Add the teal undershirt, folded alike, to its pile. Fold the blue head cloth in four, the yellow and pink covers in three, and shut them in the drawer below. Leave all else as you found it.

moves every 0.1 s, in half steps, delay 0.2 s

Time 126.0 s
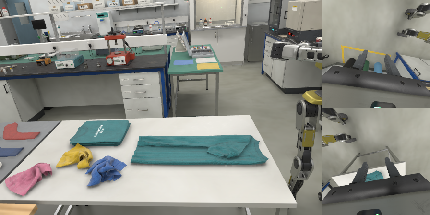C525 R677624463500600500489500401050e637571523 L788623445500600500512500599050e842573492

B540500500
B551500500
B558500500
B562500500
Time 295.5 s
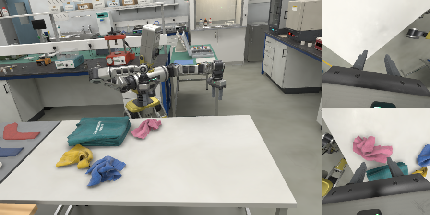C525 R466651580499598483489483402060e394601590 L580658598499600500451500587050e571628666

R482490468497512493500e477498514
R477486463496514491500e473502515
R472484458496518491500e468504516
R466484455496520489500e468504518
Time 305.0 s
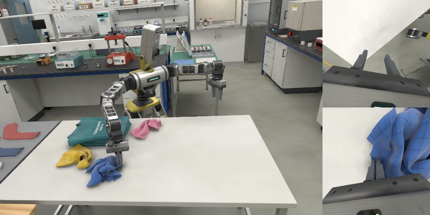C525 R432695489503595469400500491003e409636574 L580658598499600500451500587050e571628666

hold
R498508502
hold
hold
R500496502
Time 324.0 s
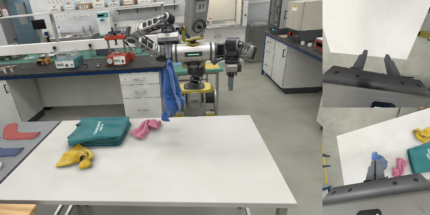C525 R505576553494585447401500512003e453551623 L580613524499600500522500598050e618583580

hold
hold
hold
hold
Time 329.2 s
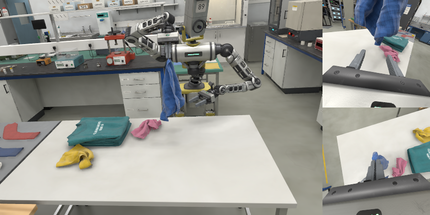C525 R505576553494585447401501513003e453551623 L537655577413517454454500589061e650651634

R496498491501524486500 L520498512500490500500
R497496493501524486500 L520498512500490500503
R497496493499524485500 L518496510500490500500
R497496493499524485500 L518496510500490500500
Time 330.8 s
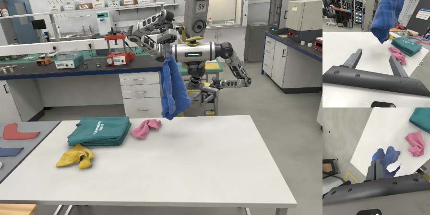C525 R503574547493588453439534572003e458550620 L549652585429517432431500572079e645657665

R499496494498524487500 L502496502498490500500
R499498494498522487500 L502498502498490502500
R499498496500514492500 Le494500509
R500500498500506498500 L500500500500498500500e520496479
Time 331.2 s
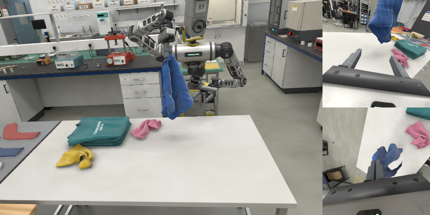C525 R503573546493588454457539581003e459549620 L550652585435517426425500566082e638659673

L500500500e532494463
Le532492459
L500500500500500500503e530492461
R498498498499510496500 L500498500500496500500e506500489
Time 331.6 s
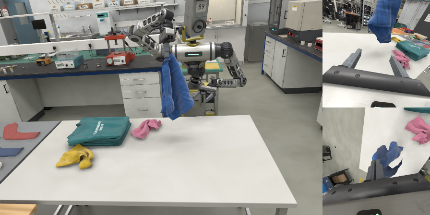C525 R503573545493589454464541584003e460549619 L550651585437516424423500564082e640658671

R499496496498518491500 L502498502500492500500e484506517
R500496498500514492500 Le493504505
R500498500501506496500 L500498502500498500500e518496473
L500500498e530490453
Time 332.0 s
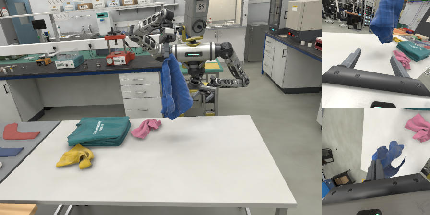C525 R502572545492588454471542586003e460549619 L550651585439516423422500562085e642658668

Le531486447
R500500500500502500500 L500500500500498500500e528488448
R500500498499510496500 L500498502500496500500
R499498496498518491500 L500498502500492500500
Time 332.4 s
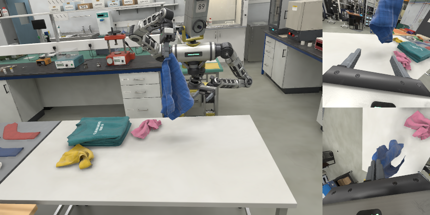C525 R502572545493589454474542587003e460549619 L550651585440516422421500561085e648656657

R499498496500514492500 Le491506502
Le509496475
R502500498500502500500 Le518488459
Le519486455
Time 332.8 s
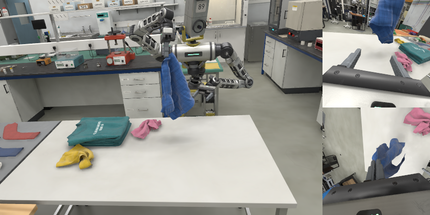C525 R502572544493589455484544588003e461549619 L550651586443516419418500558085e647656656

R500498500498504498500 L500498500498498502503e511492463
R498498498500514492500 L500498500500494502500e494504487
R499498496500518492500 L500498500500492500500e489508496
R500498498499510496500 Le498498479
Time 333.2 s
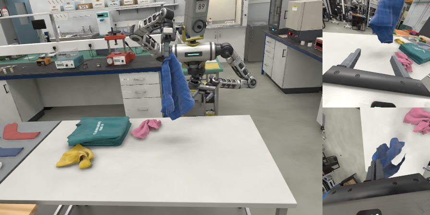C525 R502572544492589454487545589003e461549619 L550651586444515419418500557088e649655649

Le508490461
Le509486455
Le509484455
R498498500501508496500 L498500502500496500500e500492469
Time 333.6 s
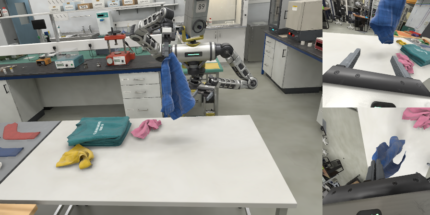C525 R502572543492589454494545589003e462548618 L550650586446515417416500554088e649654645

R498498498500518492500 L498498502500492500500e485508491
R501498496498522489500 L496496501500490502500e480516500
R501498494498520489500 L496498499500492502500
R501498496500516492500 L496498499498494500500e485508493
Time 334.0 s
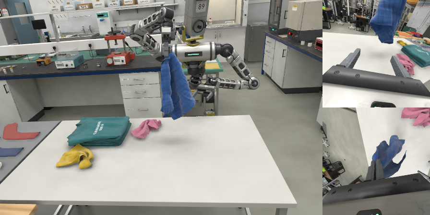C525 R502571543492589455503545589003e462548618 L550650586449515415414500551088e648654639

R500500498499512494500 L498500500500494500500e488504488
R500498498498508498500 L498498500500496500500e492502488
hold
R500500500
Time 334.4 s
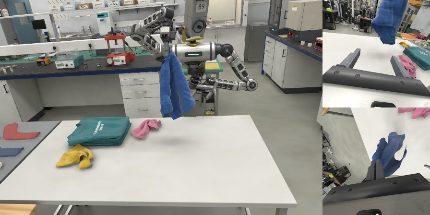C525 R502571542492589455515545588003e463548618 L549650586453514413412500547088e646655637

hold
hold
hold
hold
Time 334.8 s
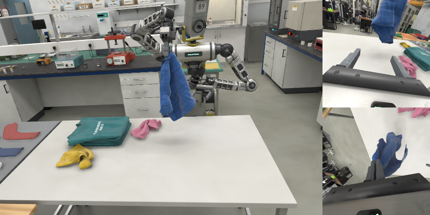C525 R502571542491589455516546587003e463548618 L549650586454514413412500547088e645655637

hold
hold
hold
hold
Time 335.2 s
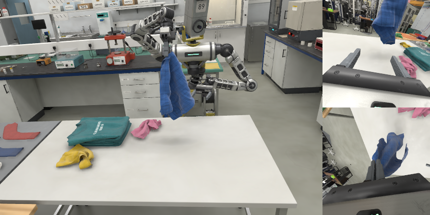C525 R502571542491589455516546587003e463548618 L549650586454514413412500547088e645655637

hold
hold
hold
hold
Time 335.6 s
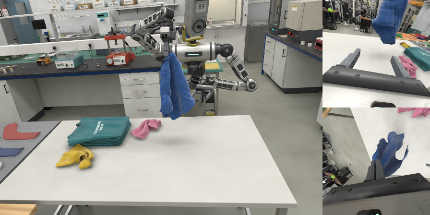C525 R502571542491589455516546587003e463548618 L549650586454514413412500547088e645655637

hold
hold
hold
hold
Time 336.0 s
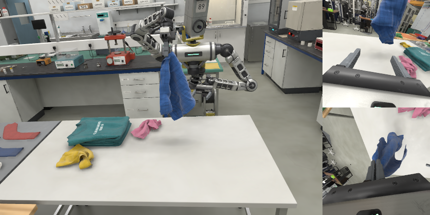C525 R502571542491589455516546587003e463548618 L549650586454514413412500547088e645655637

hold
hold
hold
hold
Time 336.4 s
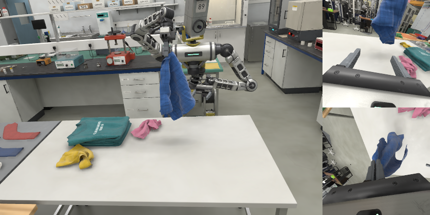C525 R502571542491589455516546587003e463548618 L549650586454514413412500547088e645655637

hold
hold
hold
hold
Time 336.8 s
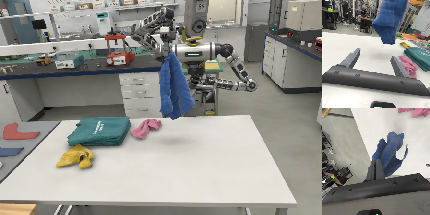C525 R502571542491589455516546587003e463548618 L549650586454514413412500547088e645655637

hold
hold
hold
hold
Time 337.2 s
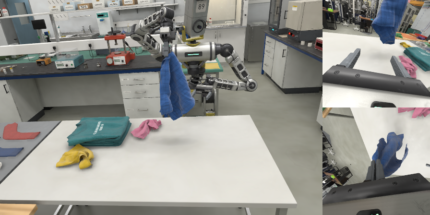C525 R502571542491589455516546587003e463548618 L549650586454514413412500547088e645655637

hold
hold
hold
hold
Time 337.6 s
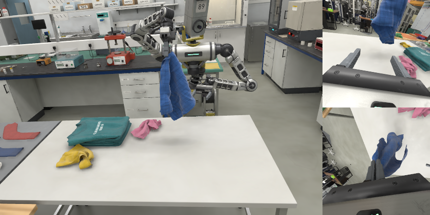C525 R502571542491589455516546587003e463548618 L549650586454514413412500547088e645655637

hold
hold
hold
hold
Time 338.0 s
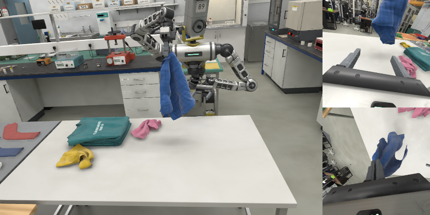C525 R502571542491589455516546587003e463548618 L549650586454514413412500547088e645655637

Le502496488
Le503490474
Le502488468
R506502499 L500500498500496500500
R517504497 L501498494500490500500
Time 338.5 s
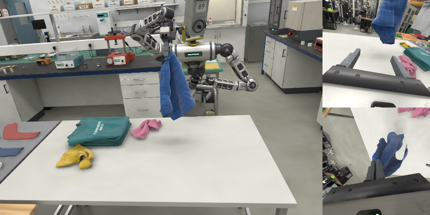C525 R502571542491589455516546587003e463548618 L549649586454514413412500547088e646654634

R532508494500500498500e522494492 L500496490498482500497
R545514488 L501496484498472500500
R553516488 L501494482498466500497e433534501
R556518486 L502492480498464502500e427530500
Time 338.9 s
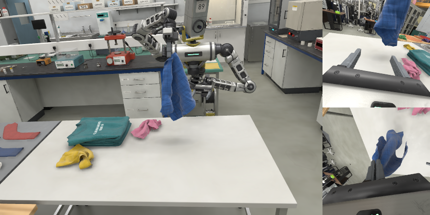C525 R507572541492589455517546587003e465547617 L549649584462513408407500538085e642656633

R556518486 L501492482498464502497e426528504
R558518487 L501494482498464500500
R557518489500500500500 L501494482498464500497
R557518489 L501494484498466500500
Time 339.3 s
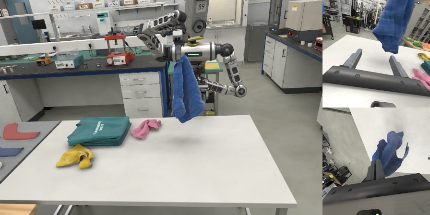C525 R519576538492589455517545588003e474547613 L549648580488512401401500512079e627663633

R556518486 L501492486498466500497
R558516487 L501492486498464500500
R555516488 L501494486498466500500e437496490
R549514489 L502494488498470502500e449492480
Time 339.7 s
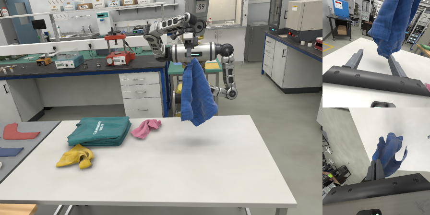C525 R531580536492589455516545588003e484549608 L550646577514510402401501486073e611666635

R538512491 L502494490498476502497e459492480
R528510493 L501496494500482500500e471492482
R517506495 L499498496500488500500
R509502498
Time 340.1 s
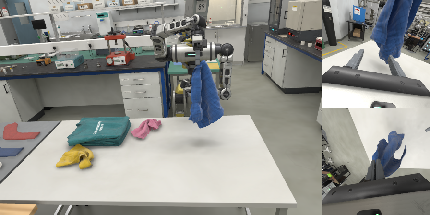C525 R541583534492589455516545588003e493551606 L550645574534509407406500465070e599665632

R502500500
hold
hold
hold
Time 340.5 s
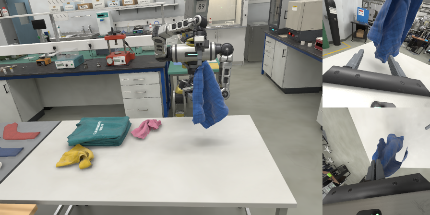C525 R543584533492589455516545588003e496551605 L550645574538509408408500462070e597664631

hold
R500498500
hold
hold
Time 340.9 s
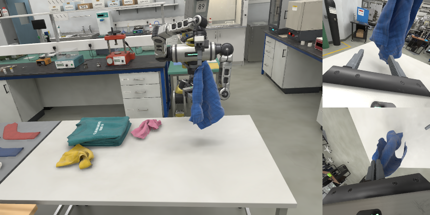C525 R543584533492589455516545588003e495551605 L550645574538509408407500462070e597664631

hold
hold
hold
hold
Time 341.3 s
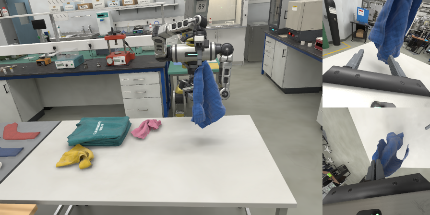C525 R543583533492589455516545588003e496551605 L550645574538509408407500462070e597664631

hold
hold
hold
hold
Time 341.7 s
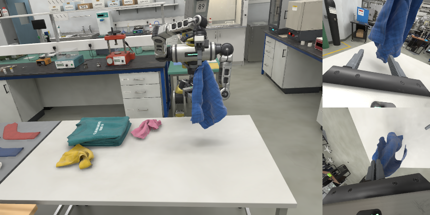C525 R543583533492589455516545588003e496551605 L550645574538509408407500462070e597664631

hold
hold
hold
hold
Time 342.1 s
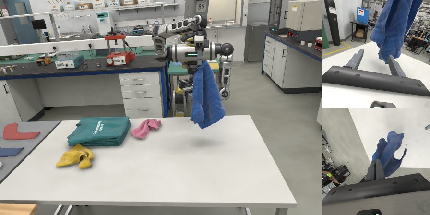C525 R543583533492589455516545588003e496551605 L550645574538509408407500462070e597664631

hold
hold
hold
hold
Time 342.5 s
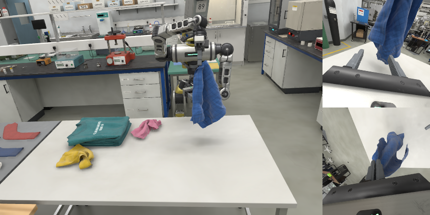C525 R543583533492589455516545588003e496551605 L550645574538509408407500462070e597664631

hold
hold
hold
hold
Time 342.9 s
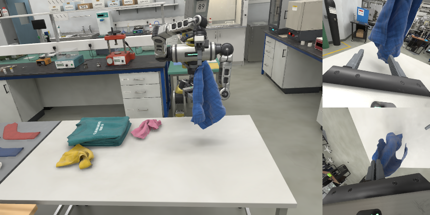C525 R543583533492589455516545588003e496551605 L550645574538509408407500462070e597664631

hold
hold
hold
hold
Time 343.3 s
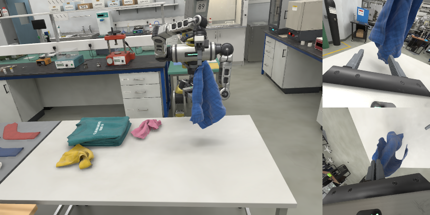C525 R543583533492589455516545588003e496551605 L550645574538509408407500462070e597664631

hold
hold
hold
hold
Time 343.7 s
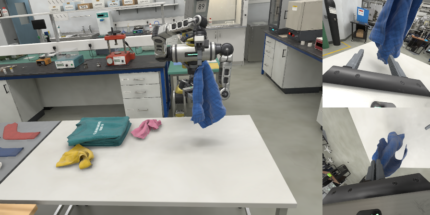C525 R543583533492589455516545588003e496551605 L550645574538509408407500462070e597664631

hold
hold
hold
hold
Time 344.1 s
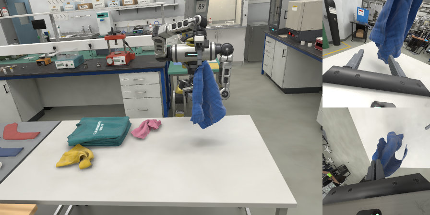C525 R543583533492589455516545588003e496551605 L550645574538509408407500462070e597664631

hold
hold
hold
hold
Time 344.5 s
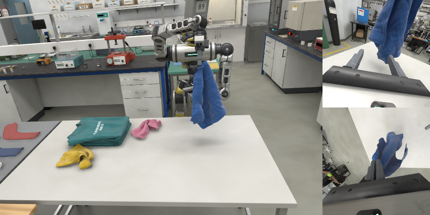C525 R543583533492589455516545588003e496551605 L550645574538509408407500462070e597664631

hold
hold
hold
hold
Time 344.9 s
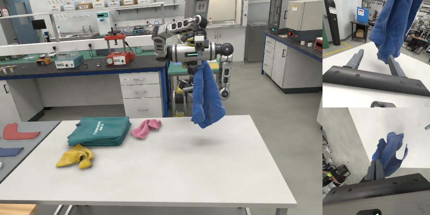C525 R543583533492589455516545588003e496551605 L550645574538509408407500462070e597664631

hold
hold
hold
hold
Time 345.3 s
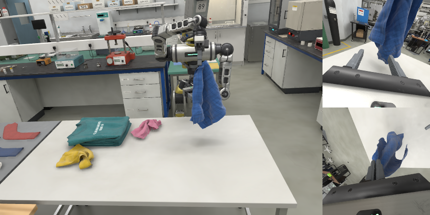C525 R543583533492589455516545588003e496551605 L550645574538509408407500462070e597664631

L500500498
L504498491
L508498481e504502501
L510498469e502504509
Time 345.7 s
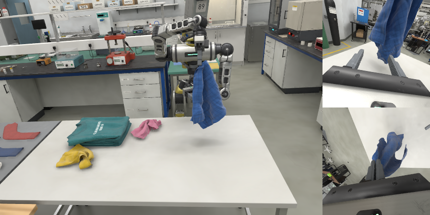C525 R543583533492589455516545588003e496551605 L550645574538509408407500462070e597664631

L512496460500500500497e502504511
L513496456500500500497e504500503
L515496456e504500499
L515496456e505498493
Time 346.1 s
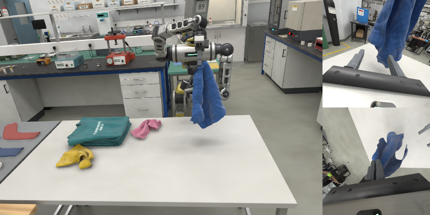C525 R543583533492589455516545588003e496551605 L552644566538509408408500462067e597665632

L513498456
L513496456
L515496456
L514496460
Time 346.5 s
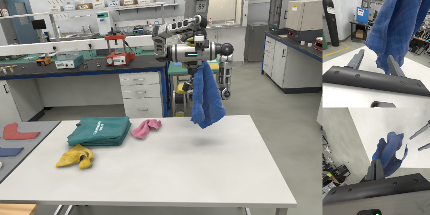C525 R543583533492589455516545588003e496551605 L556643555538509408408500462067e598664629

L511498465
L507498475
L505498483
hold
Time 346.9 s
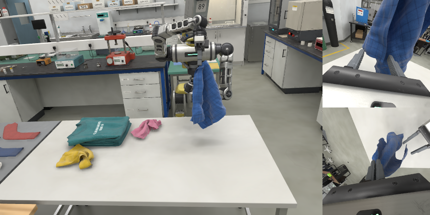C525 R543583533492589455516545588003e496551605 L558643548538509408408500462067e599663626

hold
L500500500
hold
hold
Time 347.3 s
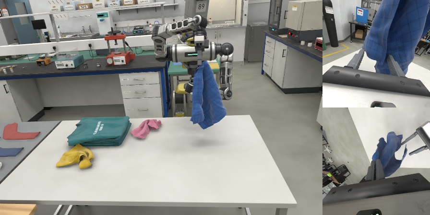C525 R543583533492589455516545588003e496551605 L558642547538509408408500462067e599663625

hold
hold
hold
hold
